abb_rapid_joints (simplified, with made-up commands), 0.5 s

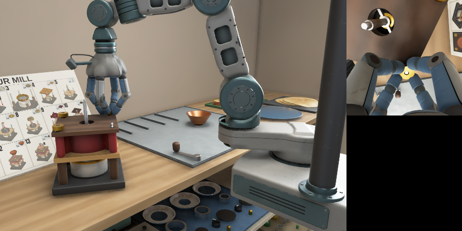R joints -36 -1 11 95 0 75 94, 488 321 183, 0 0 -100, 54 -84 0, 18, tips 0 -13 152, 20 0 157, 0 25 158, -19 0 156. Torso joints 583. Base. Camera -264 818 397, 68 -69 -26, -71 -70 0
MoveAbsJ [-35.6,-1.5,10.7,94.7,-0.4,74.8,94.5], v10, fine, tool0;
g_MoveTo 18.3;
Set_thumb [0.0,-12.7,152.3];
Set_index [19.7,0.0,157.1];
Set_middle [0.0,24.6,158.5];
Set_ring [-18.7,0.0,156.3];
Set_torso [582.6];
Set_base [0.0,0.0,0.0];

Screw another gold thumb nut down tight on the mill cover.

MoveAbsJ [-41.2,7.7,11.0,94.6,-1.0,74.4,135.4], v80, fine, tool0;
g_MoveTo 0.0;
Set_thumb [-1.0,1.0,144.5];
Set_index [-6.3,-5.0,142.1];
Set_middle [-3.0,-7.6,140.4];
Set_ring [11.8,-5.0,135.8];
Set_base [0.1,0.0,0.0];
